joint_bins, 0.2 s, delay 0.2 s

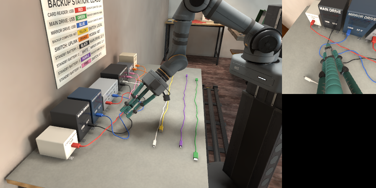R joints -34 67 54 123 -18 -53 -14, 663 -81 98, 74 -2 -67, 31 -87 38, 24. Torso joints 830. Base. Camera 900 618 552, -35 -82 -45, -92 39 1

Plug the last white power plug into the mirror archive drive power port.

141 121 128 131 95 125 125 49 128 128 128 128
